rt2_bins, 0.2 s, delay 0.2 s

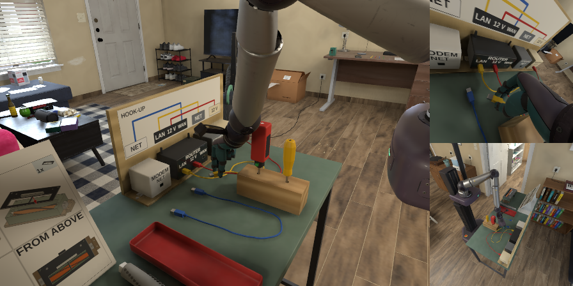R 571 -23 822, 6 8 -99, 76 -65 0, 9, tips 14 33 125, 24 56 126, 6 58 125, -10 42 56, -22 42 51. Base. Camera 160 583 1261, 52 -74 -43, -82 -57 -2

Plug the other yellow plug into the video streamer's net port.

0 131 110 129 127 129 100 255 128 128 128 128 128 128 128 128 128 128 128 128 128 128 128 128 128 128
